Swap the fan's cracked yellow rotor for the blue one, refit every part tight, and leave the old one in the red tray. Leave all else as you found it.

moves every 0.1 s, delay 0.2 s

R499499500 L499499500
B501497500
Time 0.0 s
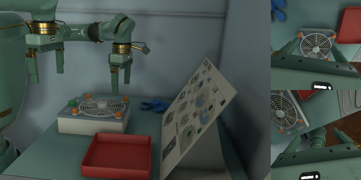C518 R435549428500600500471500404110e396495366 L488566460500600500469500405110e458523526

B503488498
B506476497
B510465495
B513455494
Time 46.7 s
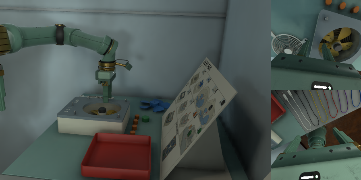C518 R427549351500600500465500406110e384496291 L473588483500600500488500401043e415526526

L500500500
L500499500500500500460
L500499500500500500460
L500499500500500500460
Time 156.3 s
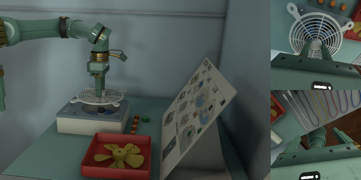C518 R427549351500600500465500406110e383492292 L469575463500600500489500401036e423518520

hold
hold
hold
hold
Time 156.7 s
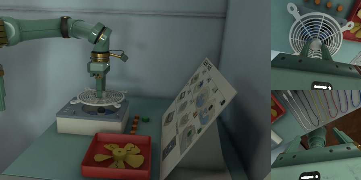C518 R427549351500600500465500406110e383492292 L469575462500600500489500401036e424518520

hold
L500508500
L500517500500499500500
L499520500
L499517500
L499513500
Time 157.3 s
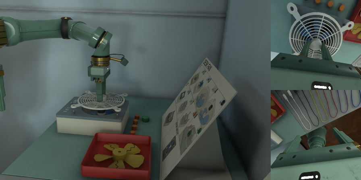C518 R427549351500600500465500406110e383492292 L470580462500600500490500401036e425519519

L500510500
hold
hold
hold
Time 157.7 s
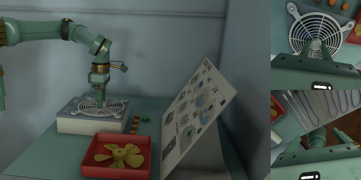C518 R427549351500600500465500406110e383492292 L470585462500600500490500401036e425520519

L499500500500500500514
hold
hold
L500499500
hold
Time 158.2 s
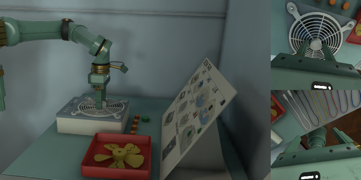C518 R427549351500600500465500406110e383492292 L470585462500600500490500401050e425520519

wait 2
L499489500
L502479499
L514477496e508490494
L527483493500500500490
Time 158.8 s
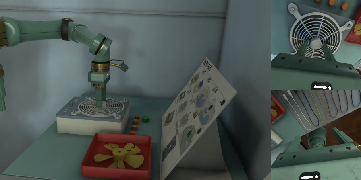C518 R427549351500600500465500406110e383492292 L470581462500600500490500401050e425519519

L538496490
L543509489
L544518488
L541521489
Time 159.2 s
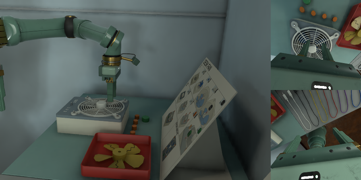C518 R427549351500600500465500406110e383492292 L484578458499600500490500401040e434517510

L534525491
L525528494
L516525496
L509519498501501498500
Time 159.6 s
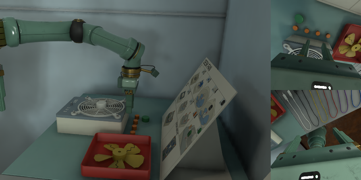C518 R427549351500600500465500406110e383492292 L499589453499600500490500401040e443521498

L503510500
L501503500500500499500
hold
L499500500
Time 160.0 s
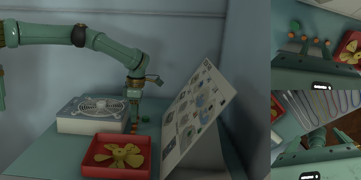C518 R427549351500600500465500406110e383492292 L502594453500600500489500401040e445524496

hold
hold
hold
L499509500
L499519500
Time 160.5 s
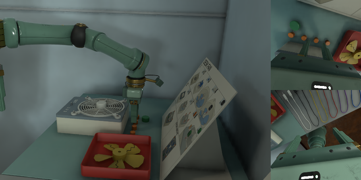C518 R427549351500600500465500406110e383492292 L501594453500600500489500401040e445524496

L499520500
L499516500
L499510501
L500506500
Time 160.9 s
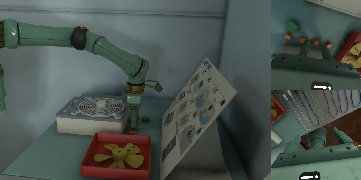C518 R427549351500600500465500406110e383492292 L501601453500600500489500401040e445527495

L500502500
hold
hold
L499499500500500500460
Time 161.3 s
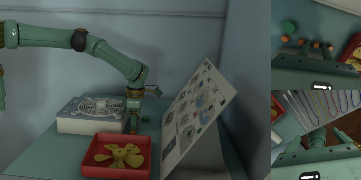C518 R427549351500600500465500406110e383492292 L501604453500600500489500401040e445528495

hold
hold
hold
hold
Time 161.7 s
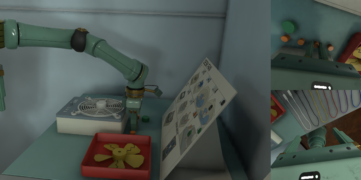C518 R427549351500600500465500406110e383492292 L501604453500600500489500401018e445528495

hold
L500489500
L499476500
L497463499e497481507
L493456499e495478509
L483458497e492480513
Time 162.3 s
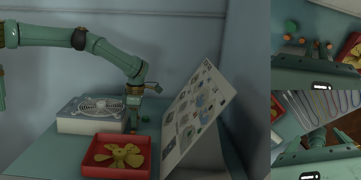C518 R427549351500600500465500406110e383492292 L501597453500600500489500401018e444524496

L472465495
L460478493
L452488492
L448493492
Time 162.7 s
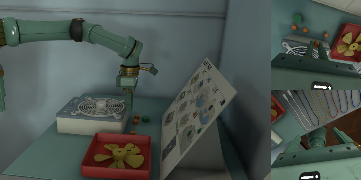C518 R427549351500600500465500406110e383492292 L493581451501600500489500401018e440517504

L447494491
L448494491
L448494491
L452494492
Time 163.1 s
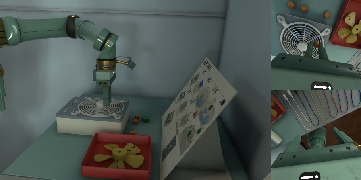C518 R427549351500600500465500406110e383492292 L468577448501600500489501401018e433516512

L457495493
L467496494
L477497496
L487499498499500501500
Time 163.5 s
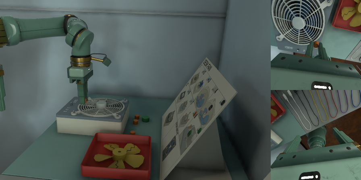C518 R427549351500600500465500406110e383492292 L451575446501600501489501401018e430516515

hold
hold
hold
hold
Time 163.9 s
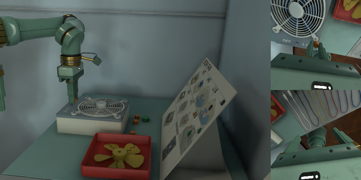C518 R427549351500600500465500406110e383492292 L448575445500600500489500401018e429516516

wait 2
L499508500
L498517500
L498518501
L499514501
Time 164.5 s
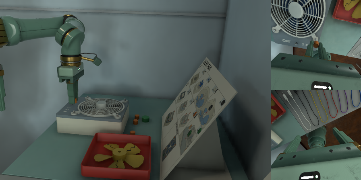C518 R427549351500600500465500406110e383492292 L448577445500600500489500401018e429517515

L499512501
L499511500
L500510500
L500508500
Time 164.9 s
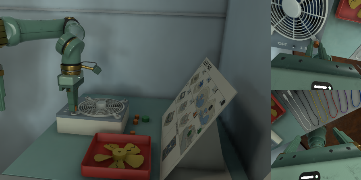C518 R427549351500600500465500406110e383492292 L447584445500600500489500401018e429519515

L499508501
L499507501
L499503501
L499499500
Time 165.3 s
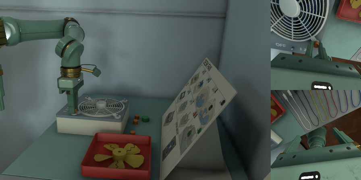C518 R426549351500600500465500406110e383492292 L447585445501600500489500401018e429519515

L499498500
hold
hold
hold
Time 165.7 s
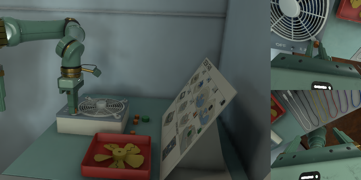C518 R427549351500600500465500406110e383492292 L447585445500600500489500401018e429519515

hold
L500499500500500500514
hold
hold
hold
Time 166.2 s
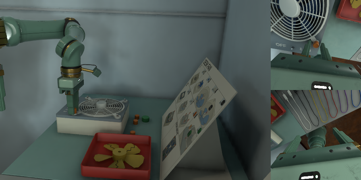C518 R427549351500600500465500406110e383492292 L447585445500600500489500401032e429519515

hold
L499500501
hold
L499500500
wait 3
L501488500
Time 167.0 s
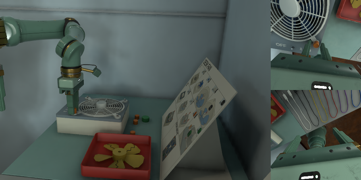C518 R427549351500600500465500406110e383492292 L447585445500600500489500401032e429519515

L505477500e500489499
L520477498
L537485497500500500508
L549496497
